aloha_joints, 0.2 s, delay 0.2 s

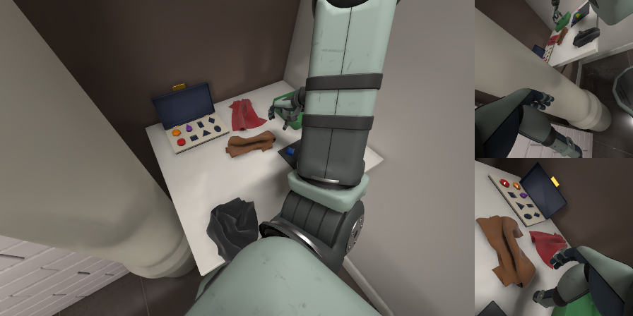R joints 155 19 -71 122 -48 -3 -41, 333 -500 101, 1 1 -100, 98 -19 0, 53, tips 12 7 105, 19 72 105, 5 72 105, -9 34 55. L joints 102 106 121 137 83 -41 -100, 269 328 165, 1 0 -100, -58 82 -1, 81, tips 13 10 103, 18 -89 104, 3 -90 105, -11 -90 102. Torso joints 668. Base. Head -46 54. Camera 102 -52 551, 41 -42 -81, -72 -70 0
[1.788, 1.857, 2.113, 2.384, 1.445, -0.723, -1.738, 1.00, 0.013, 0.010, 0.103, 0.018, -0.089, 0.104, 0.003, -0.090, 0.105, -0.011, -0.090, 0.102, 2.698, 0.339, -1.234, 2.137, -0.846, -0.055, -0.720, 0.65, 0.012, 0.007, 0.105, 0.019, 0.072, 0.105, 0.005, 0.072, 0.105, -0.009, 0.034, 0.055, 0.668, 0.000, 0.000, 0.000, -0.798, 0.948]

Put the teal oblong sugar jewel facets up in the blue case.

[1.789, 1.856, 2.114, 2.384, 1.446, -0.723, -1.737, 1.00, 0.013, 0.010, 0.103, 0.018, -0.089, 0.104, 0.003, -0.089, 0.105, -0.011, -0.090, 0.102, 2.693, 0.510, -1.492, 2.040, -1.049, -0.145, -0.885, 0.65, 0.013, 0.007, 0.105, 0.019, 0.072, 0.105, 0.005, 0.072, 0.105, -0.009, 0.034, 0.055, 0.667, 0.000, 0.000, 0.000, -0.798, 0.948]
